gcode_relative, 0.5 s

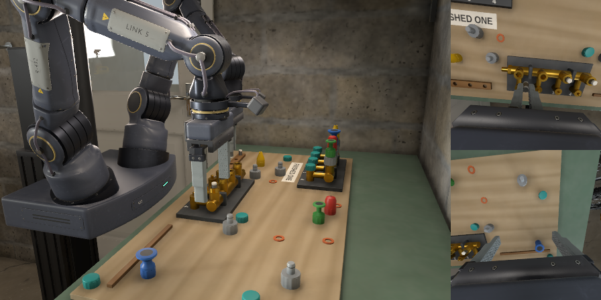R 468 -287 196, 0 0 -100, 1 -100 0, 110. L 361 131 143, 0 1 -100, 1 -100 -1, 11. Base. Camera 715 -909 447, -32 91 -27, 94 33 -3

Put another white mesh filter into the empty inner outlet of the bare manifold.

T1 G91 G1 X0.0 Y-0.4 Z-0.1
T2 G91 G1 X10.7 Y-41.3 Z-5.6 A0.0 B0.0 C0.0 S8.5
